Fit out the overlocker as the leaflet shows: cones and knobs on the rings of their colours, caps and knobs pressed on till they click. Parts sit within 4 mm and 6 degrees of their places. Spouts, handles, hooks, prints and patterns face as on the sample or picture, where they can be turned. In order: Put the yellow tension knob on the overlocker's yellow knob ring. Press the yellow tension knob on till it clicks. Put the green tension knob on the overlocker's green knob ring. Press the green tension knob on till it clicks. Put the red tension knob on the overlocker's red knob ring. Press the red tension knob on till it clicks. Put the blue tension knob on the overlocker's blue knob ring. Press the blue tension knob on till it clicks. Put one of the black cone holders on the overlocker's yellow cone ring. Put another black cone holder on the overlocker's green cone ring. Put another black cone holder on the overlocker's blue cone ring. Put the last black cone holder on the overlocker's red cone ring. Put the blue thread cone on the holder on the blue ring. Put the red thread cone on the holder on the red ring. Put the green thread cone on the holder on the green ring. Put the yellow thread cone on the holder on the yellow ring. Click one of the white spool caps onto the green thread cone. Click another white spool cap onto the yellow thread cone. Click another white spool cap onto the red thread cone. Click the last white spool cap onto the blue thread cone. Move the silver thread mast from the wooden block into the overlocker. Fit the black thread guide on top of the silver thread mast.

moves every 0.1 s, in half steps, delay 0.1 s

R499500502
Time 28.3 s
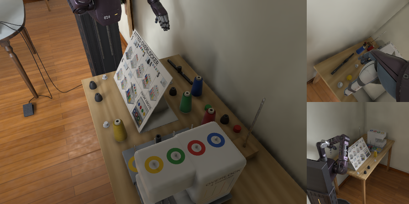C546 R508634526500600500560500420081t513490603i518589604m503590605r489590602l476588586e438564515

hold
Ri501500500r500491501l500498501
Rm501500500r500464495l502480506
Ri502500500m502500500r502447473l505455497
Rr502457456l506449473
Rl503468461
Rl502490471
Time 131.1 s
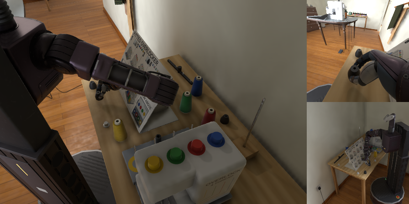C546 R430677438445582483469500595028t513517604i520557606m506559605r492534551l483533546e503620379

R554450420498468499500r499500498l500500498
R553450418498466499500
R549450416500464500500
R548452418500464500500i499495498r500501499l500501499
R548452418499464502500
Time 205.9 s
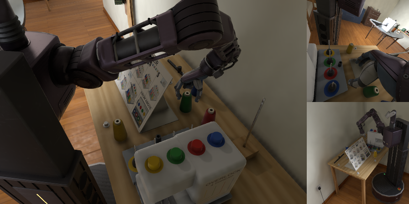C546 R527631387494596474410506543048t512509605i520570605m505570605r492533555l482533550e518549351

R528488560507538497500e515538484
R527494562507536497500e519546486
R527500566507536497500e520550494
R526506571508538495500e519548500
R527510574508538495500e519548507
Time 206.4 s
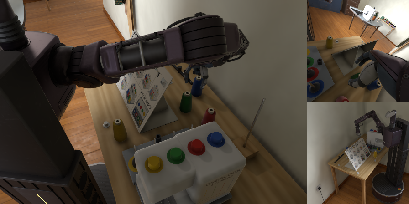C546 R535630403489598483430505571048t512509605i520570605m505570605r492533555l482533550e522560348

R526516575509538494500e519548512
R525524577509538494500e518544521
R524530582509538494500e517540530
R523538580507536493500
R523544580506536490500
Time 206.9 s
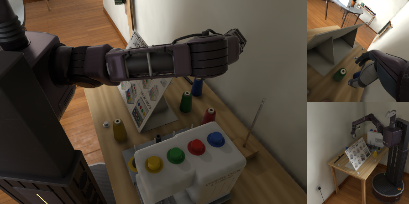C546 R541634421489599492454502589048t512509605i520570605m505570605r492533555l482533550e526569352

R521548582506538490500
R521554582505538489500
R518558580505536489500
R517562574503532488500
R513558558502526489500
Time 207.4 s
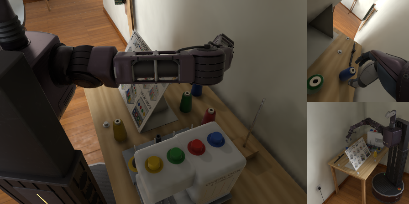C546 R548647442495600499485501599048t512509605i520570605m505570605r492533555l482533550e529584362

R508552536500516493500
R502536515500508496500
R500518504
R497506501
hold
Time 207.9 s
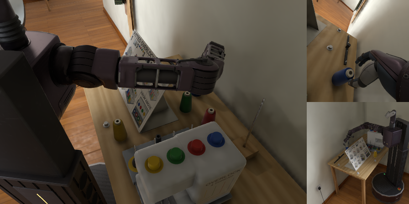C546 R550658451500600500499500600048t512509605i520570605m505570605r492533555l482533550e529596368

hold
hold
R498524499t500494500i499505500m500505500
R496546500
R496552500
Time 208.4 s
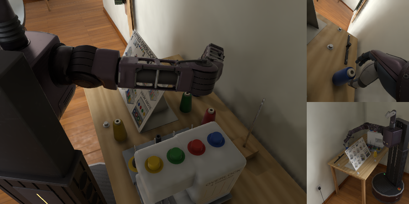C546 R550662451500600500499500600053t512506605i520572606m505572605r492533555l482533550e529597369

R497540501i500502500
R498522499501500498500
R498510499
R498502499
hold
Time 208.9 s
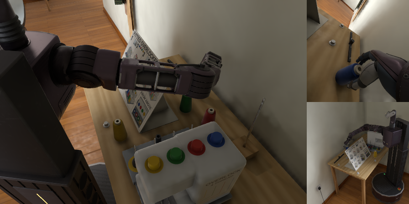C546 R550669451500600500499500600059t512503605i520575606m505574605r492533555l482533550e528602370

hold
R498500499t500505500i500496500m500495500
hold
R498500499t500505500i500496500m500495500
Rt500504500i500496500m500495500
Rt500504500i500496500m500495500
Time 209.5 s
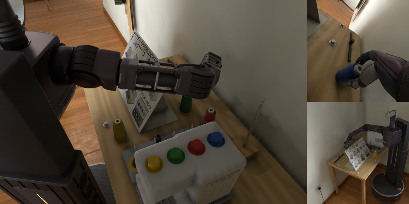C546 R550669451500600500499500600049t512508605i520571606m505569605r492533555l482533550e528602370

Rt500504500i500496500m500495500
Rt500504500i500495500m500495500
Rt500504500i500495500m500495500
Rt500504500i500495500m500495500
Rt500499500i500494500m500501500
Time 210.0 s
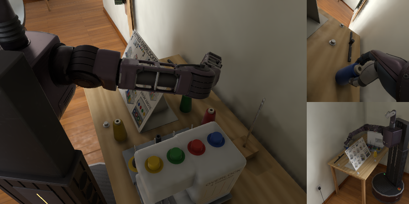C546 R550669451500600500499500600038t512512605i520564606m505563605r492533555l482533550e528602370

Rt500504499i500498499m500498499
Rt501512498i500496499m500495498r500501498l500500498
Rt501516498i499495499m500494499r500500497l501500498
Rt501513498
Rt501513498i499493499m500493499r500500498l501501498
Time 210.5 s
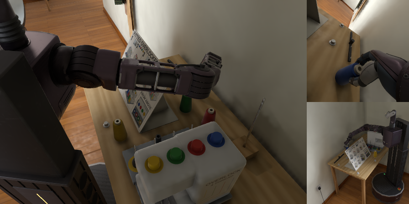C546 R550669451500600500499500600036t513514604i520563605m505562605r492534553l482533548e528602370

Rm500493498r500500498
R497494501t501513498r500500498l500500498
R498486499
R496470495500504500500t501514498i499492499r500500498l500500498
R494454491500510500500m500493498r500500498
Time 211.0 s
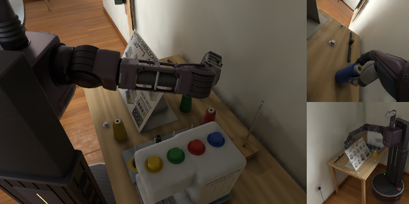C546 R550668451500600500499500600036t513514604i520563605m505561605r492533551l482533546e528602370

R493440481500518500500t501515498r500500498l500501498
R491430473500526500500t501517496i499491498m500492497r500501498
R490424468500532500500t501519496m500491497
R486420465500534500500l500501499
R486416465499536502500r500501499
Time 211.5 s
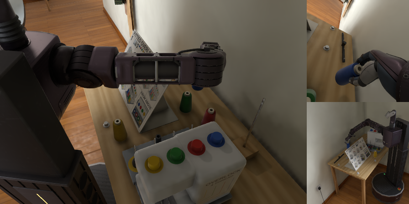C546 R548649444501600500522500598035t513514604i520563605m505561605r492534548l482535543e529580361

R487412464499536502500
R487408464502536501500
R487406464502536501500e469412471
R489408465499536502500e466420471
R490414468499532502500
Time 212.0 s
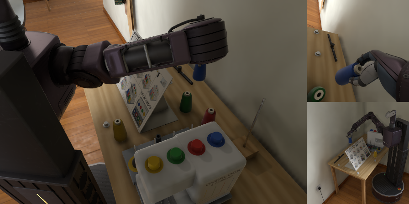C546 R546629435501600500549499587035t513514604i520563605m505561605r492535547l482535543e524560354

R491430473500526500500
R491450480500520500500
R495472490
R497488498500504500500
R499498502
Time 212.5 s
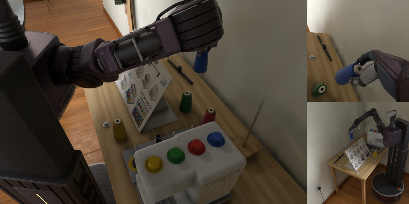C546 R545615430500600500563500577035t513514604i520563605m505561605r492535547l482535543e517548349

hold
hold
B501501497
B503506488
B507512475
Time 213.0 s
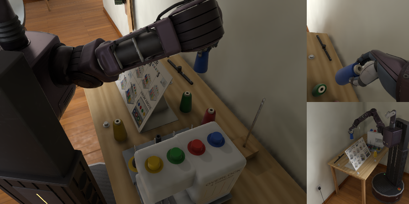C546 R545615429500600500564500577035t513514604i520563605m505561605r492535547l482535543e517548349

B511517461
B515522450
B517527440
B519529434
Rt500518496r499501500 B521531429
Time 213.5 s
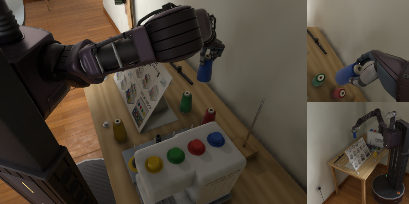C546 R546615413500600500577500564035t513514604i520563605m505561605r492535547l482535543e506548340

B522532427
B522532427
B521531430
B519529434
B517526441
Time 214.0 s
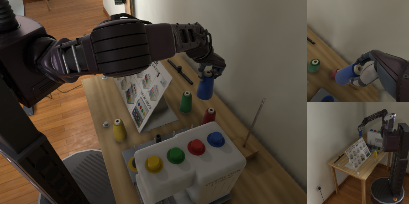C546 R542615389500600500591500541035t512514604i520563605m505561605r491536547l482535543e483548330

B515521450
B511516463
B507512474
B503506488
hold
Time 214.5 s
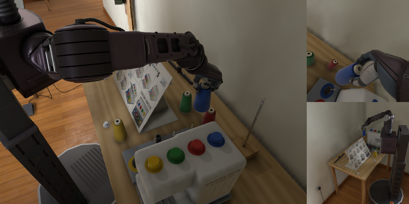C546 R537615376500600500597500526035t512514604i520562605m505561605r491536547l482535543e468549326

hold
hold
hold
R490508499500508500500
R484520491500518500500
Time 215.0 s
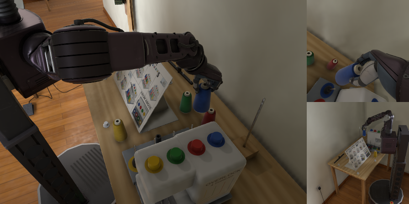C546 R537616376500600500597500526035t512514604i520563605m505561605r491536547l482535543e468548326

R477530485500528500500
R473534481500532500500
R475528483500528500500
R479522487500524500500
R486524493498516500500
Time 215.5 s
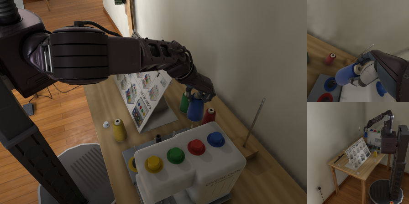C546 R531623372500600500600500503035t512514604i520563605m505561605r491536547l482535543e467549325

R492528498
R496522500500502502500
R498510502
hold
R498498502
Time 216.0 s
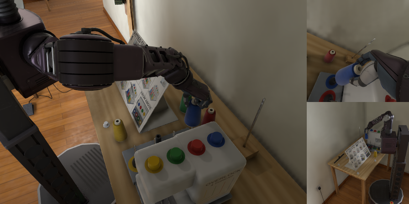C546 R530628371500600500600500498035t512514604i520563605m505561605r491536547l482535543e469551325

hold
hold
R502508498500500498500
R502516496
R502520496t502519496
R500522500
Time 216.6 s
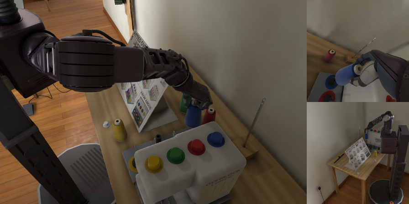C546 R530630370500600500600500498035t512514604i520563605m505561605r491536547l482535543e469552325

R498528502
R498534502
R498550502
R500566500
R500576502
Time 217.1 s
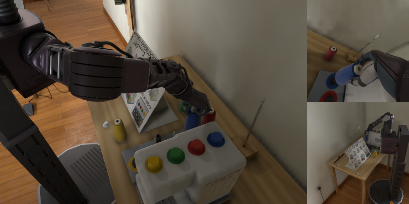C546 R530638370500600500600500498035t512514604i520563605m505561605r491536547l482535543e473558324

R500576502
R498570502
R498564502
R498550500
R498536500
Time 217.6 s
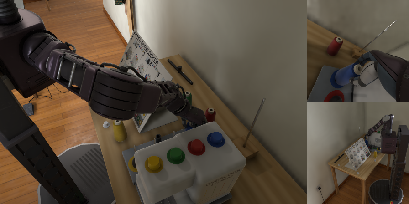C546 R531657370500600500600500498035t512514604i520563605m505561605r491536547l482535543e479571325

R498518500
hold
R498500502
hold
hold
Rt501509499i500495499m500496499
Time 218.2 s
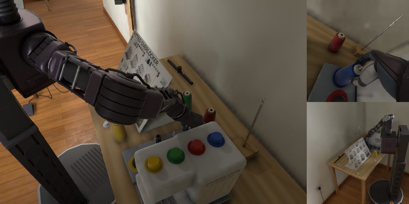C546 R531662370500600500600500498035t513514604i520563605m505561605r491536547l482535543e480574326

R498498502t499500500i500499500m500499500
Rt500498500i500502500m500502500
Rt500496500i500504500m500504500
Rt500492500i500510500m500511500r500500501l500500501
R500496500r500499504l500500503
R500478500t500496500i500505500r500499503l500499503
R498458502r500499505l501498505
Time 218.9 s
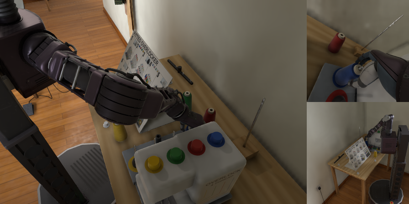C546 R531662370500600500600500498052t512506605i520572606m505571605r491535549l481535544e480574326

R498446502t500501500r500500503l501498503
R500442504r500501503l501499502
R509452516500502500500r500500502l500500501
R523468529l500500502
R545490550504502504500
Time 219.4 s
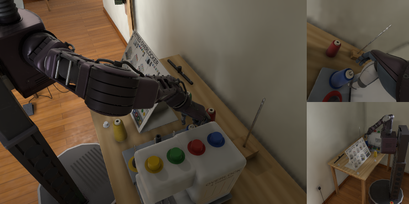C546 R531649371501600500600499497054t512506605i520573605m505573605r491535554l482533549e477567325

R563508567506502510500r500499501
R576516578511502517500m501500500
R576520578511502521500
R568524575503504522500
R556528569493506518500e543614600
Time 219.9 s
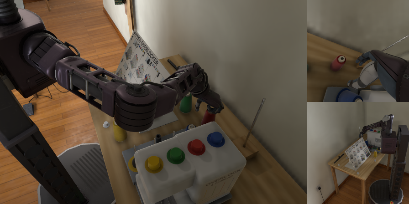C546 R549651389487599507599513495054t512506605i520573605m506573605r491534555l482533550e489597337

R535532550489506511500e532566584
R517532529490504505500e517530551
R505520510
R500508502
hold
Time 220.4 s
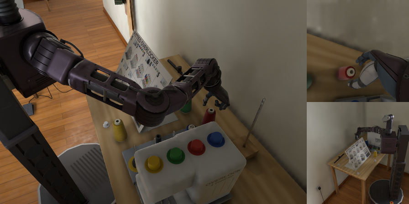C546 R555658398479598502597521491054t512506605i520573605m506573605r491534555l482533550e494606349

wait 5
R498498500
hold
hold
R496514500
R496530498
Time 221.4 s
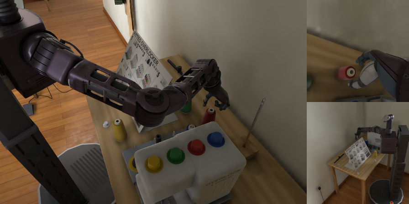C546 R555658398480598502597520491054t512506605i520573605m506573605r491534555l482533550e494606349

R496540500
R498540500
R498534502
R498524500
R498514500
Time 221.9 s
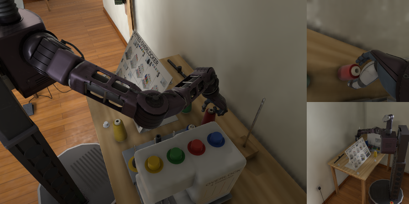C546 R555667397479598502597521491054t512506605i520573605m506573605r491534555l482533550e493610350

hold
hold
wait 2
R498502502t500504500i500495500m500495500
R498504504
Rt500504500m500495500
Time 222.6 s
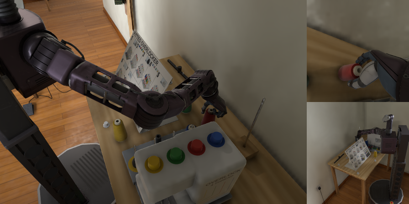C546 R555669397480598502597520491050t512508605i520570606m506570605r491534555l482533550e493610351

Rt500504500i500495500m500495500
Rt500504500i500495500m500495500
Rt500504500i500495500m500495500
Rt500499500i500499500m500498500
Rt501506499i500497499m500498499l500500499
Rt501514498i499494499m499495499r500500498l501500498
